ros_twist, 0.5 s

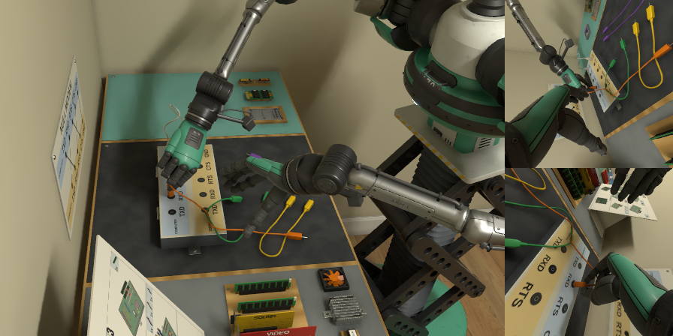R 644 -102 896, 46 -18 -87, 36 93 0, 1, tips 15 35 125, 16 57 125, 6 44 71, -10 40 63, -21 39 57. L 568 100 982, 64 -8 -76, 12 99 0, 96, tips 15 12 123, 21 -106 124, 4 -106 125, -13 -107 122, -28 -104 102. Base. Camera 842 734 1629, -33 -71 -63, -93 37 7

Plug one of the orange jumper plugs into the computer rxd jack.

right_twist: {linear: {x: 0.000, y: 0.000, z: 0.000}, angular: {x: 0.00, y: 0.00, z: 0.00}}
right_gripper: {position: 0.011}
right_thumb: {thumb_x: -0.001, thumb_y: -0.030, thumb_z: 0.005}
right_index: {index_x: -0.004, index_y: 0.030, index_z: 0.004}
right_middle: {middle_x: 0.000, middle_y: 0.000, middle_z: 0.005}
right_ring: {ring_x: 0.000, ring_y: 0.000, ring_z: 0.005}
right_little: {little_x: 0.000, little_y: 0.000, little_z: 0.004}
left_twist: {linear: {x: 0.000, y: 0.000, z: 0.000}, angular: {x: 0.00, y: 0.00, z: 0.00}}
left_gripper: {position: 0.096}
left_thumb: {thumb_x: 0.000, thumb_y: 0.000, thumb_z: 0.000}
left_index: {index_x: 0.000, index_y: 0.000, index_z: 0.000}
left_middle: {middle_x: 0.000, middle_y: 0.000, middle_z: 0.000}
left_ring: {ring_x: 0.000, ring_y: 0.000, ring_z: 0.000}
left_little: {little_x: 0.000, little_y: 0.000, little_z: 0.000}
cmd_vel: {linear: {x: 0.000, y: 0.000}, angular: {z: 0.000}}
